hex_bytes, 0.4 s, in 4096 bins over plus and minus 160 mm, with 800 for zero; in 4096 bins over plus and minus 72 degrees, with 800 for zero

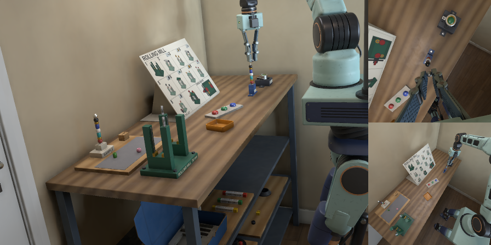R 254 343 1842, 0 100 1, 96 0 29, 14. Base. Camera 516, -4 31 95, 99 12 0

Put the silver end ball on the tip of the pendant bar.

8CC800823800800800EDC800800800
